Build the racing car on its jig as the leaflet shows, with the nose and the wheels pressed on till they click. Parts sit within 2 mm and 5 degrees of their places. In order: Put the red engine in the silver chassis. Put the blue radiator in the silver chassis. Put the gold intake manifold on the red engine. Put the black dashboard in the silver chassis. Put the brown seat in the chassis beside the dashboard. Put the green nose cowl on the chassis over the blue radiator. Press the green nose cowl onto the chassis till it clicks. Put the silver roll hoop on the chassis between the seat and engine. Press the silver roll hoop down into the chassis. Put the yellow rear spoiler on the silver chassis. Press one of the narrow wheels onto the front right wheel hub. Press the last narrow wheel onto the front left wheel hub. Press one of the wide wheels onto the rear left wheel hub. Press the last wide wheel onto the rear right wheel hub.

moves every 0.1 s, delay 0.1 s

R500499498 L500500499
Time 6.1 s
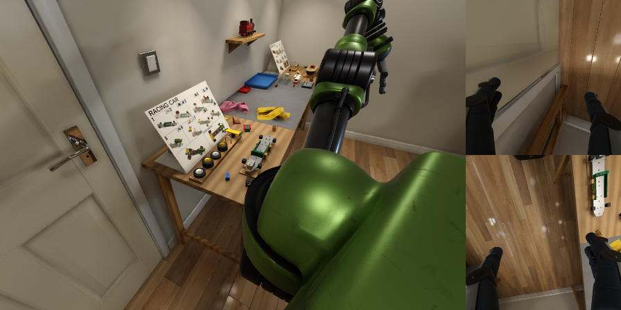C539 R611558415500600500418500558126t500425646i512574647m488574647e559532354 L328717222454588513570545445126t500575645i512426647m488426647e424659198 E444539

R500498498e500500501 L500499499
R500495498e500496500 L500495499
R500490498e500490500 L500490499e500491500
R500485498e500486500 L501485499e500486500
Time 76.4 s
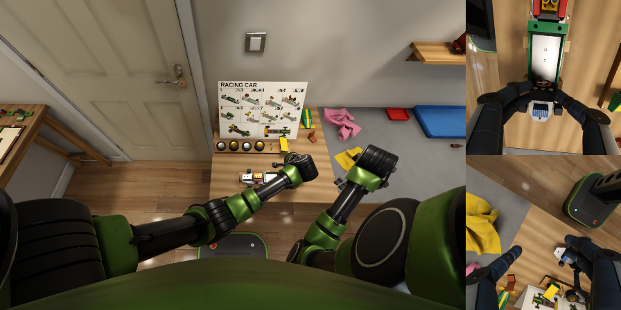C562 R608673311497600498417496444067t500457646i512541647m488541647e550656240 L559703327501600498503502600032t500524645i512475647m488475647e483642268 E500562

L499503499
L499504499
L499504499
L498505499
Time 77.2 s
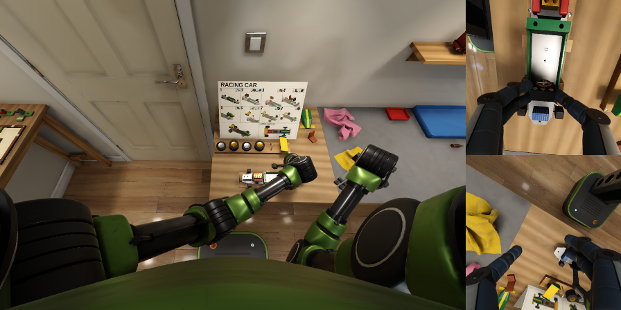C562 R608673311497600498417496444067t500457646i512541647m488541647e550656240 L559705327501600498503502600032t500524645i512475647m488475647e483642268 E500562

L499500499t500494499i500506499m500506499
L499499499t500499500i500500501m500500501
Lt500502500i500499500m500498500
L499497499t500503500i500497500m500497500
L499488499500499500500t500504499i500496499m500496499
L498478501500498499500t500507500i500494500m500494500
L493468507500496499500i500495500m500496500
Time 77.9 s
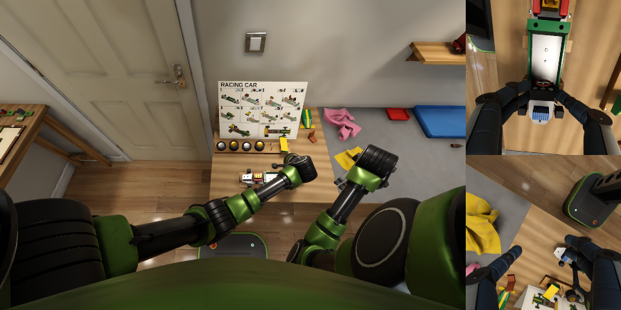C562 R608673311497600498417496444067t500457646i512541647m488541647e550656240 L559704327501600498502502600039t500528645i512472647m488472647e483642268 E500562

L485465516500494500500
L478470524500493500500
L475479529500493500500
L477488527500494500500
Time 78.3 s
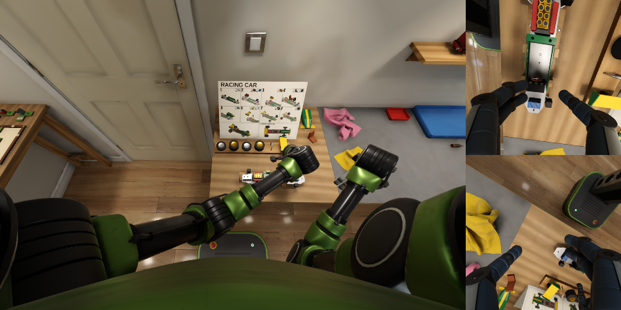C562 R608673311497600498417496444067t500457646i512541647m488541647e550656240 L555693332501600498496502600048t500533645i512468647m488468647e482642270 E500562

L481492521
L488495512
hold
hold
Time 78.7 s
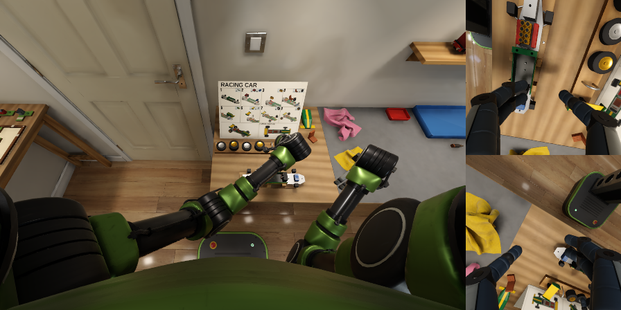C562 R608673311497600498417496444067t500457646i512541647m488541647e550656240 L549690341502600498491502600049t500533645i512468647m488468647e480642273 E500562

hold
hold
B501498500
B502490500
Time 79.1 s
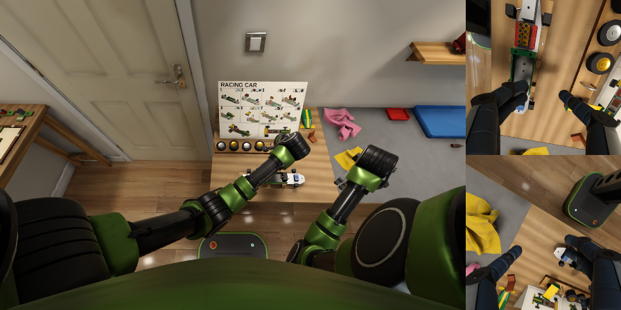C562 R608673311497600498417496444067t500457646i512541647m488541647e550656240 L548689341501600498491502600049t500533645i512468647m488468647e480642273 E500562

B505479500
B507468500
B510459500
B511452500
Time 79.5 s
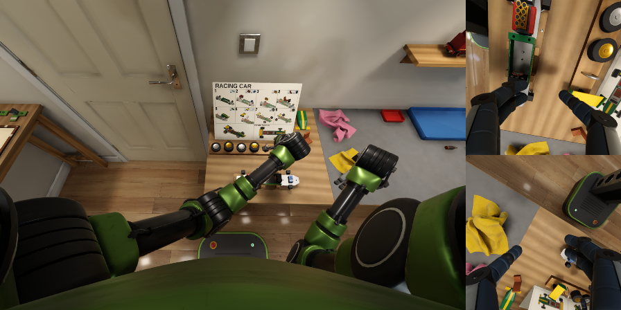C562 R609673311497600498417497444067t500457646i512541647m488541647e550656240 L549689341502600498491502600049t500533645i512468647m488468647e480642273 E500562

B512447500
B513445500
B513445500
B512447500
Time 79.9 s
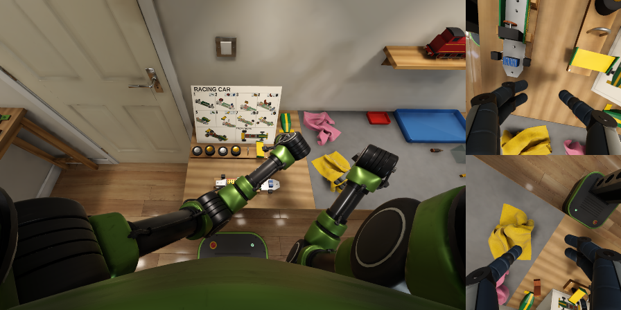C562 R608673311497600498417496444067t500457646i512541647m488541647e547656239 L548690341501600498491502600049t500533645i512468647m488468647e477642272 E500562

B511450500
B510456500
B509465500
B506474500
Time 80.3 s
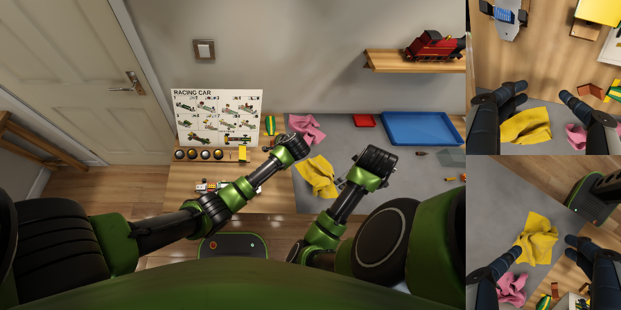C562 R608673311497600498417496444067t500457646i512541647m488541647e547656239 L547690341501600498491502600049t500533645i512468647m488468647e477642272 E500562

B504485499
hold
hold
hold
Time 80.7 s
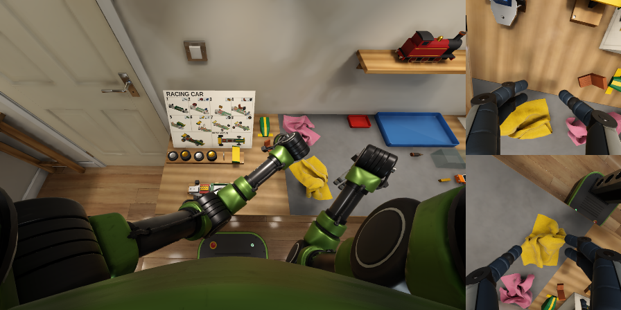C562 R607673310497600498417496444067t500457646i512541647m488541647e549656239 L547690341501600498491502600049t500533645i512468647m488468647e478643272 E500562

hold
hold
hold
hold
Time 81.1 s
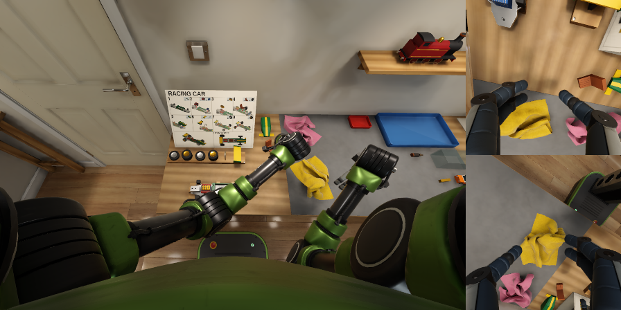C562 R609673311497600498417496444067t500457646i512541647m488541647e550656240 L548689341501600498491502600049t500533645i512468647m488468647e480642273 E500562

hold
hold
L497500509500497497500t500494500i500506500m500506500
L496502522500493494500t500488500i500512500m500512500
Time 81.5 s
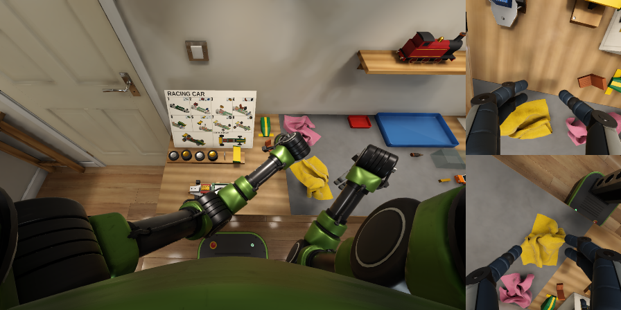C562 R608673311497600498417496444067t500457646i512541647m488541647e550656240 L548689341502600498491502600048t500533645i512468647m488468647e480642273 E500562

L494505537499488490500t500498500i500502500m500502500
L493507548498483487500t500494499i500506499m500506499
L491508555498479483500t500496500i500505500m500505500
R499499499 L490508557498477482500t500494499i500505499m500505499
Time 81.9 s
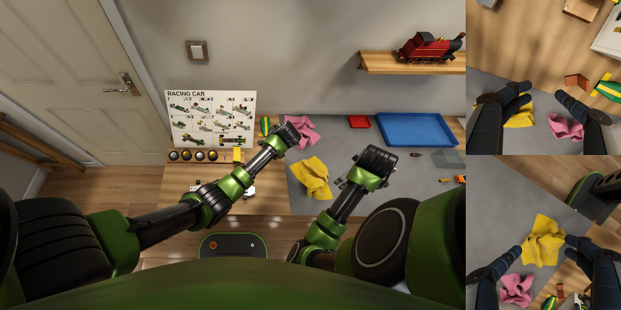C562 R608673311497600498417496444067t500457646i512541647m488541647e550656240 L547692355515599497475507597033t500526645i512475647m488475647e480640279 E500562

L490509553499478483500t500498500i500502500m500502500
L491508547499482485500t500497499i500503499m500503499
L493511533500487490500t500493498i500506499m500506499
L496512520500492493500t500499500i500501500m500501500
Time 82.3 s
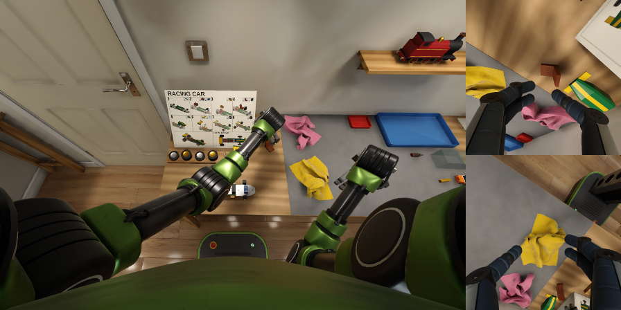C562 R609673311497600498417496444067t500457646i512541647m488541647e550656240 L545695374534594501454516587024t500521645i512480646m488480646e480634290 E500562

L498510509t500495499i500504499m500504499
Lt500503502i500498501m500498501
L499501500m500498501
hold
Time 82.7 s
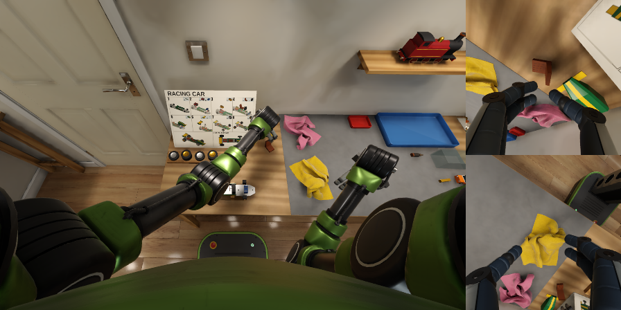C562 R608673310497600498417496444067t500457646i512541647m488541647e550656240 L544698378538592502450518585019t500518645i512482646m488482646e479632293 E500562

hold
L499499499500499500500t500501500
hold
hold
hold
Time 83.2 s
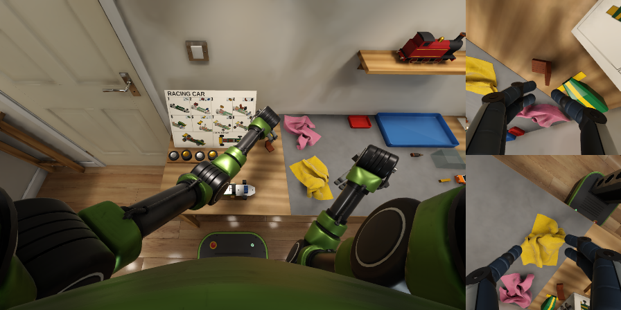C562 R608673311497600498417496444067t500457646i512541647m488541647e550656240 L544699378538592503450518584023t500521646i512481647m488481647e480632293 E500562

hold
L499506499
L499513499
L499519499
L499522499
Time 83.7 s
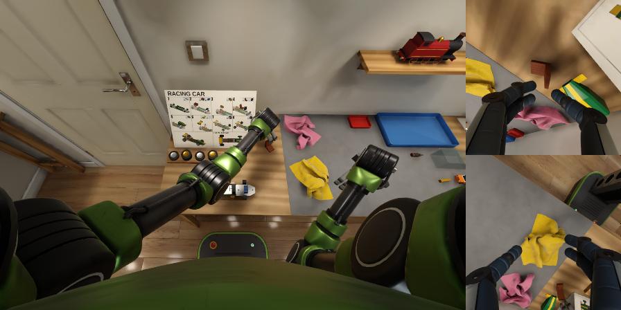C562 R608673311497600498417496444067t500457646i512541647m488541647e550656240 L544702378538592503450518584023t500521646i512481647m488481647e480631294 E500562

L499519499
L499515499
hold
hold
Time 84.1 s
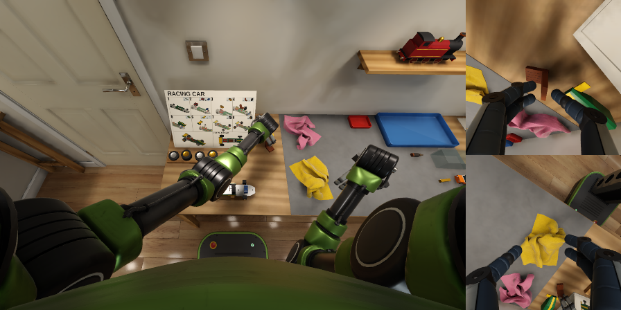C562 R608673311497600498417496444067t500457646i512541647m488541647e550656240 L544709378538592503450518584023t500521646i512481647m488481647e481629295 E500562

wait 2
Lt500495500i500505500m500505500
hold
Lt500495500i500505500m500505500
Lt500495500i500505500m500505500
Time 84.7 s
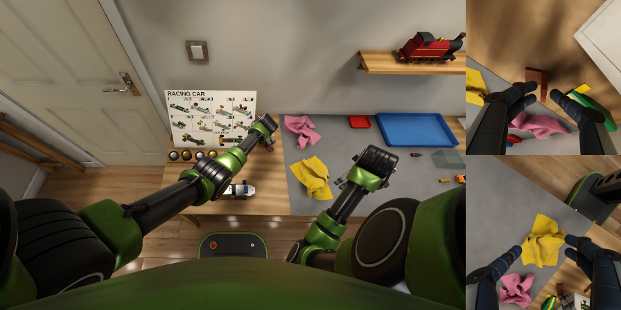C562 R608673311497600498417496444067t500457646i512541647m488541647e550656240 L544709378538592503450518584017t500518646i512483647m488483647e481629296 E500562

Lt500495500i500505500m500505500
Lt500495500i500505500m500505500
Lt500495500i500505500m500505500
Lt500499500i500503500m500503500
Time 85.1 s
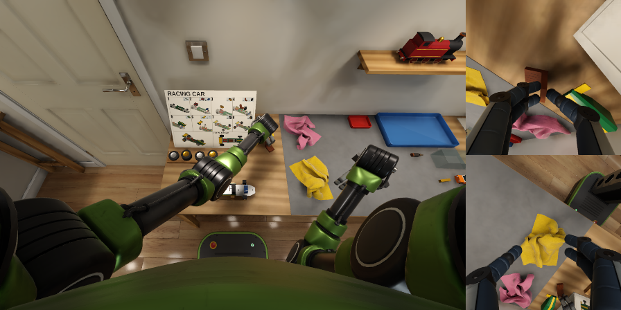C562 R608673311497600498417496444067t500457646i512541647m488541647e550656240 L544709378538592503450518584006t500512646i512489647m488489647e481629296 E500562

Lt500495497i500504498m500504498
L499500499t500490495i500507496m500507496
Lt500486493i500510495m500510495
Lm500509496
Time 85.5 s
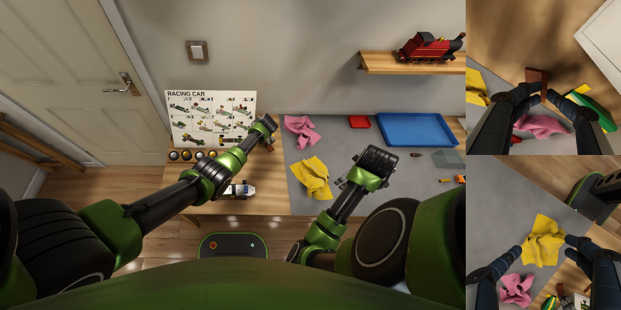C562 R608673311497600498417496444067t500457646i512541647m488541647e550656240 L544709378538592503450518584004t500511645i512490646m488490646e481629296 E500562

L498492498
L497480497500498500500t500488495
L494465494501494500500
L488452488501490500500
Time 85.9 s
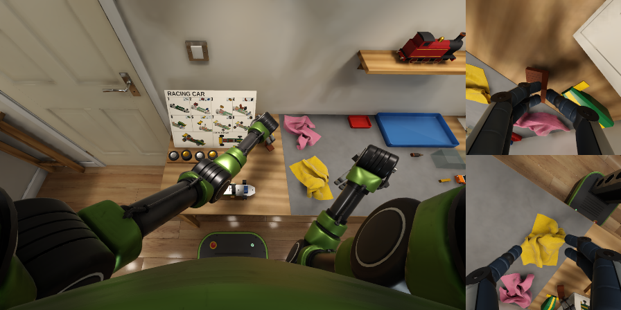C562 R608673310497600498417496444067t500457646i512541647m488541647e550656240 L544705377538592503448518584003t500510645i512490646m488490646e480630294 E500562

L477451476500486500500
L465460463500483500500
L455473453499481500500
L450483448499480500500
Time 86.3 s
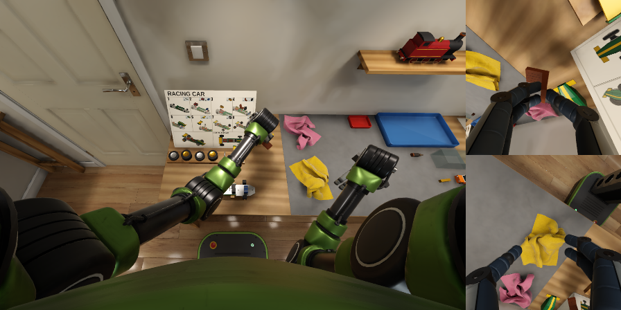C562 R608673310497600498417496444067t500457646i512541647m488541647e550656240 L535689369537592511434518573003t500510645i512490646m488490646e474640284 E500562

L448490446499479500500
L447495446500478500500
L447498446500477500500
L447500446499477500500
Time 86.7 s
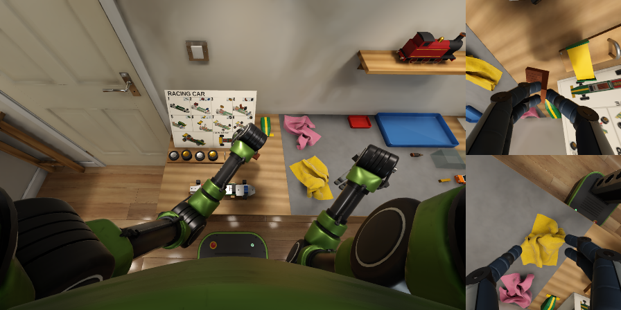C562 R609673311497600498417496444067t500457646i512541647m488541647e550656240 L517686351533592520418518554003t500510645i512490646m488490646e461651267 E500562

L448501446499477500500
L448502446499478500500
L448504447500479501500
L448507447500480501500
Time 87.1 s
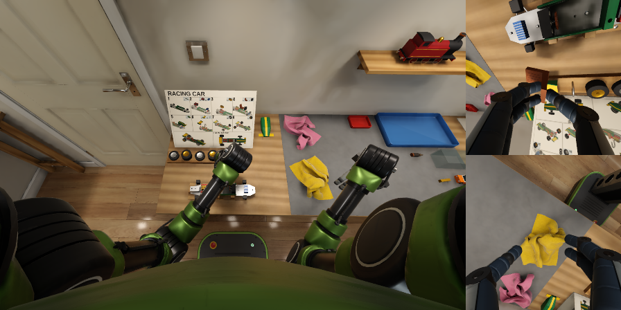C562 R609673311497600498417496444067t500457646i512541647m488541647e550656240 L498686332527592528406519529003t500510645i512490646m488490646e447655250 E500562

L452512451499481501500
L459520459499484500500
L471526470500488500500
L483529482500492500500
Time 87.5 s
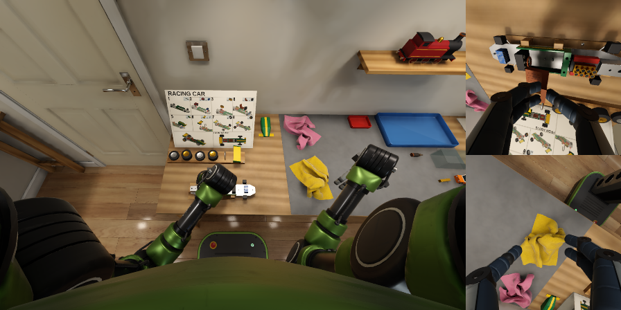C562 R609673311497600498417496444067t500457646i512541647m488541647e551656240 L482691317520592533402519507003t500510645i512490646m488490646e434655235 E500562

L492523491500495501500
L497514496
hold
hold
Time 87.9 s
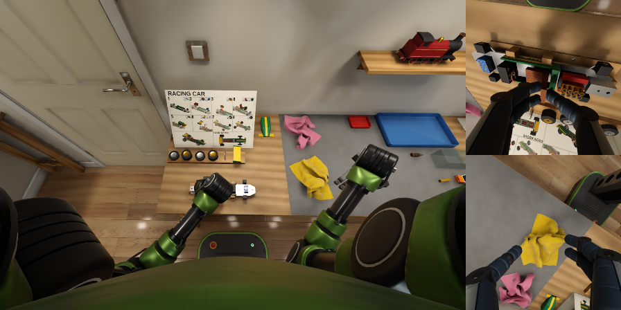C562 R609673311497600498417496444067t500457646i512541647m488541647e551656240 L478699313517592535402518501003t500510645i512490646m488490646e429654230 E500562

hold
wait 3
L501499500
hold
hold
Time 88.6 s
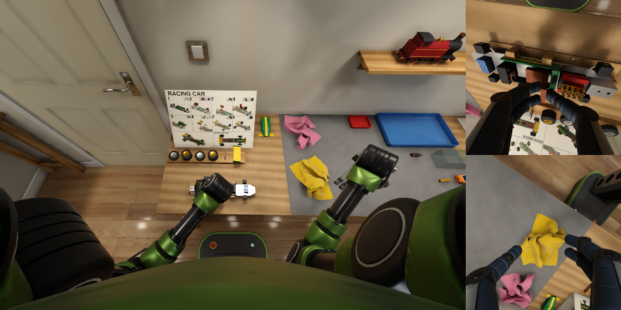C562 R609673311497600498417496444067t500457646i512541647m488541647e550656240 L479699313517592534402518501003t500510645i512490646m488490646e429654230 E500562

L500500499
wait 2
L499500499500500498500
L499501499499501496500
L499502499499501495500
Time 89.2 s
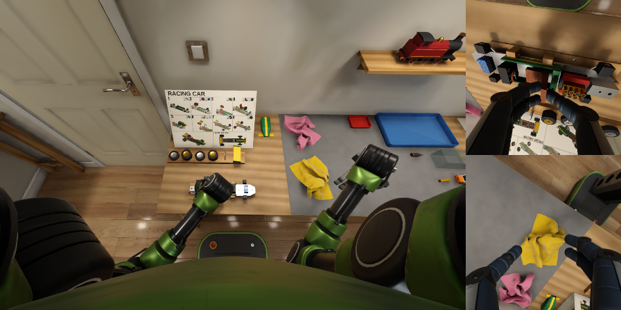C562 R609673311497600498417496444067t500457646i512541647m488541647e550656240 L479699313518592534402519502003t500510645i512490646m488490646e429654230 E500562

L499502498499501496500
hold
L500501499
hold
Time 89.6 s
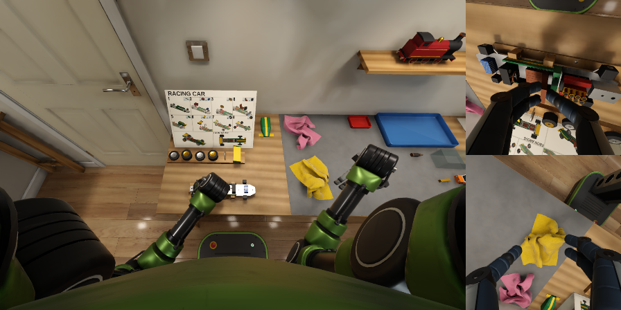C562 R609673311497600498417496444067t500457646i512541647m488541647e551656240 L479700313523592533403523502003t500510645i512490646m488490646e429653228 E500562

hold
hold
Lt500489496i500510496m500510496
hold
hold
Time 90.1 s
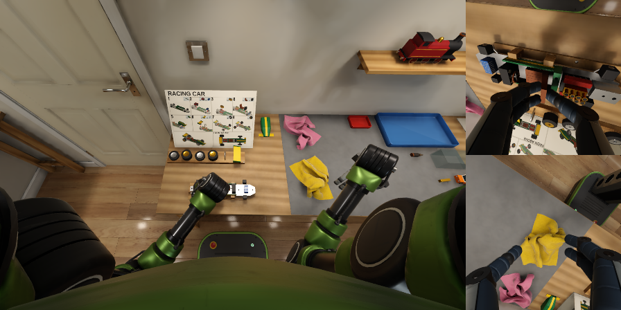C562 R609673311497600498417496444067t500457646i512541647m488541647e550656240 L479700313523592533403523502003t500511645i512490646m488490646e429653228 E500562

hold
L499500500
L499500500501500499500
L499501499
L499502499
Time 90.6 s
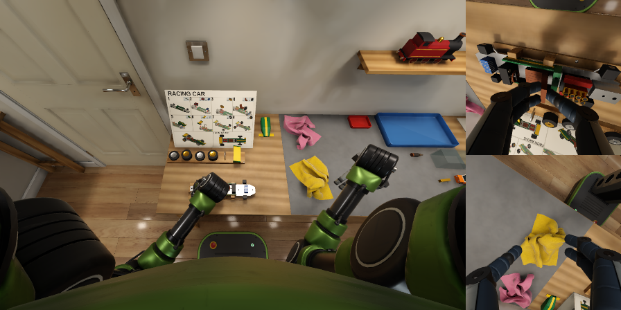C562 R609673311497600498417496444067t500457646i512541647m488541647e550656240 L479700313523591533403524502003t500511645i512490646m488490646e429653228 E500562

L500503499500500500500
L500504499
L500504499
L500504499
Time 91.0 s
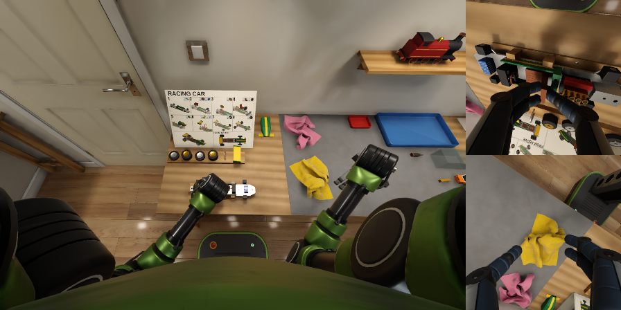C562 R609673311497600498417496444067t500457646i512541647m488541647e551656240 L479701313523591533403524502003t500511645i512490646m488490646e428653228 E500562

hold
L500501499
hold
hold
R492503509501501500500 Lt500495498i500505498m500505498
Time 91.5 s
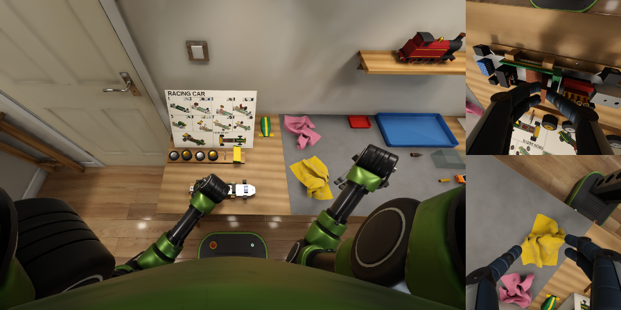C562 R609673311497600498417496444067t500457646i512541647m488541647e551656240 L479702313523591533403524502003t500510645i512490646m488490646e428653228 E500562

R484506521502503501500 Lt500501500i500501500m500501500
R474511536503505502500 L501500500t500502500i500498500m500498500
R467514546504508502500 L501498500t500503500i500497500m500497500
R461516553505509502500 L500491500499504501500t500503500i500496500m500496500
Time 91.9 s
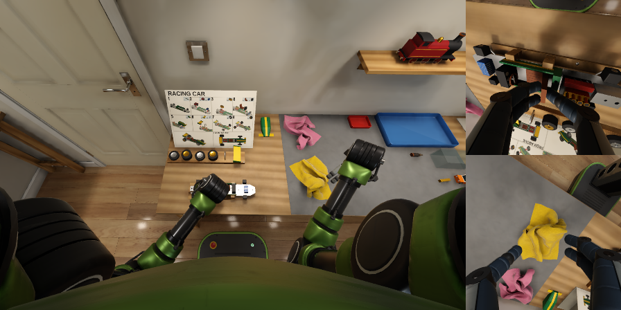C562 R603676320496600500415496448067t500457646i512541647m488541647e552656242 L479702314523591533403524502006t500512645i512489647m488489647e428653228 E500562

R458517556506510503500 L499482500498510501500t500503500i500497500
R457518558507511503500 L496475499496519503500
R457518557508512503500 L491474498494528504500
R457518557508512503500 L483479496492535506500t500501500i500499500m500499500
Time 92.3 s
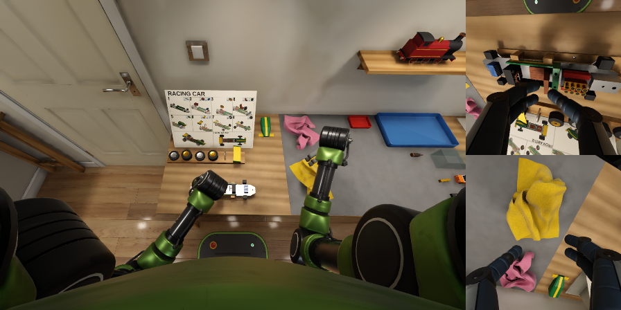C562 R588683341493599508409497459067t500457646i512541647m488541647e554655249 L478696313525593526404522517013t500515645i512486647m488486647e429653228 E500562

R457518557508512504500 L476486494492539506500
R457518558508512504500 L472493493491541507500
R458518558508513504500 L471497493491541507500
R457518557507512504500 L471499493491541507500
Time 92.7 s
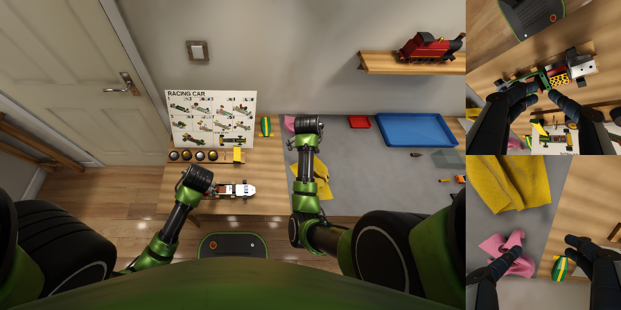C562 R573689362491598518404496473067t500457646i512541647m488541647e554654262 L470691311526597503421519558014t500516645i512485647m488485647e431653225 E500562

R457518557507512503500 L472501493492540507500
R458518557507511503500 L473502493493537506500
R458518556507511503500 L475504493494532505500
R462517552506509503500 L482508494495524504500
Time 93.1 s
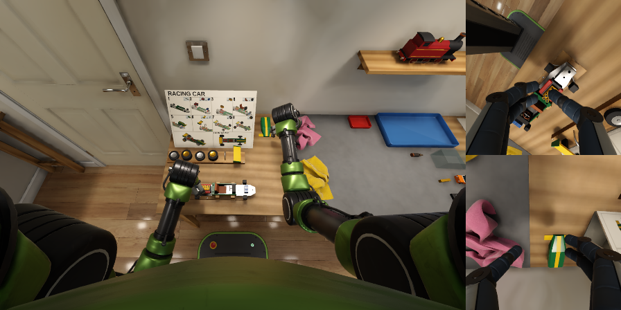C562 R558696384491596527401494487067t500457646i512541647m488541647e551649278 L460692309515598484454521586014t500516645i512485647m488485647e435653222 E500562

R466516545505508502500 L488511495496517503500
R476516532504505502500 L495509497
R484515520503504501500 L498504498
R493511509502502501500
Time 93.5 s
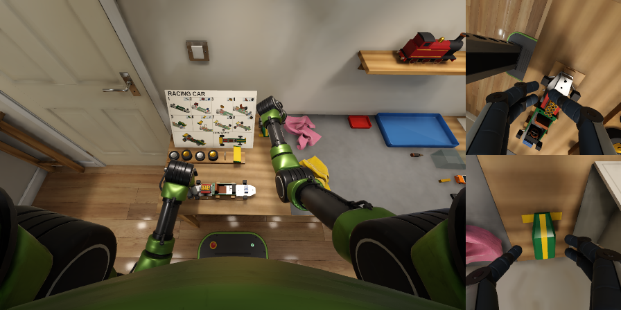C562 R547703399492594533400492496067t500457646i512541647m488541647e546640293 L456695307508597477471524593014t500516645i512485647m488485647e436653221 E500562

R497505503
hold
R500500500
hold
